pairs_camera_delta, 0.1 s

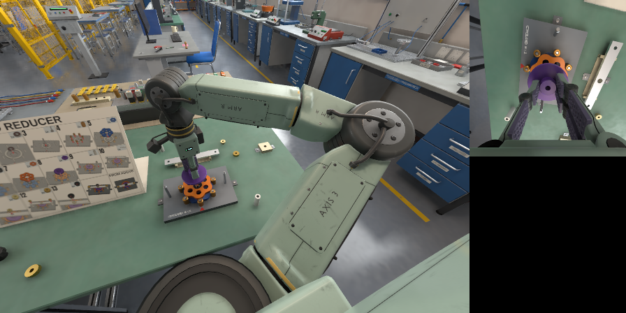R -128 39 505, 0 69 72, -46 -64 61, 28. Base. Camera 521, 0 -69 -72

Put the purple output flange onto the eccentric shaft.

position x=+0 y=+3 z=+4 grip=-9 | base forward=+0 left=+0 turn_left=+0.0
